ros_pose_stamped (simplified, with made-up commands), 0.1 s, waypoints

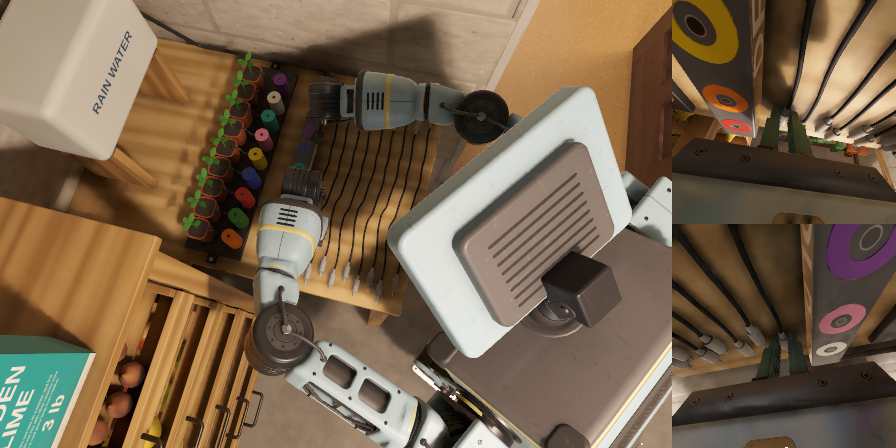R 720 -167 16, 23 -44 -87, 88 48 -1, 12. L 529 183 15, -24 45 -86, -88 -48 0, 12. Base. Camera 290 237 1030, 22 -16 -96, -73 -68 -5
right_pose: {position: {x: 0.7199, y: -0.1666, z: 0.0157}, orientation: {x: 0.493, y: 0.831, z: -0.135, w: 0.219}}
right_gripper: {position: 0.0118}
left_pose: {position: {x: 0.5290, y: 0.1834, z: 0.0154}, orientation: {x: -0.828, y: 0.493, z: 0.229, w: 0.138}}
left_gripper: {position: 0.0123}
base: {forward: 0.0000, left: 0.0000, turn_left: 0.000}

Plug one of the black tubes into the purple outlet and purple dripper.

right_pose: {position: {x: 0.7165, y: -0.1630, z: 0.0257}, orientation: {x: 0.514, y: 0.824, z: -0.130, w: 0.202}}
right_gripper: {position: 0.0003}
left_pose: {position: {x: 0.5290, y: 0.1834, z: 0.0254}, orientation: {x: -0.828, y: 0.493, z: 0.228, w: 0.137}}
left_gripper: {position: 0.0004}
base: {forward: -0.0002, left: -0.0001, turn_left: 0.000}
